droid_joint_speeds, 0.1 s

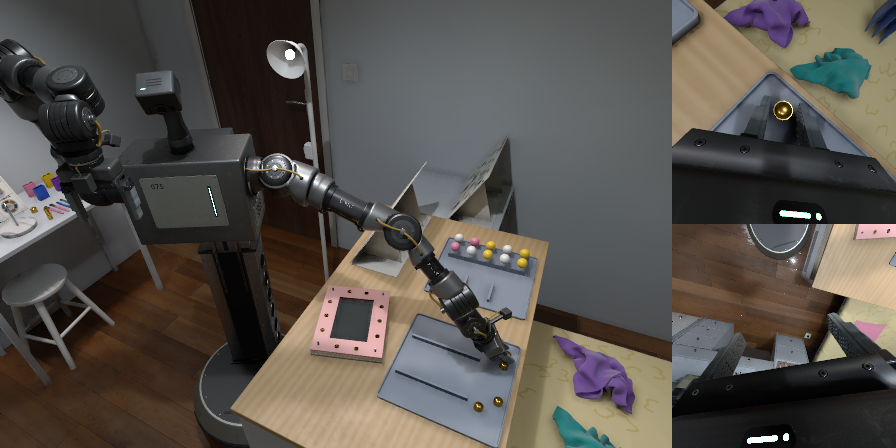R joints 163 4 -120 98 -53 69 -172, 383 -51 612, 0 0 -100, 0 100 0, 110. L joints 49 67 -99 39 -35 -15 -13, 324 900 21, -3 64 -77, 100 5 0, 35. Torso joints 786. Base. Camera 1128 472 1100, -81 -5 -59, -1 100 -6

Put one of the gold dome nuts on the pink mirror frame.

[0.00, 0.00, 0.00, 0.00, 0.00, 0.00, 0.00, 0.00, 0.01, -0.01, 0.00, -0.02, -0.01, 0.01, -0.01, 0.88, 0.000, 0.000, 0.000, 0.00]
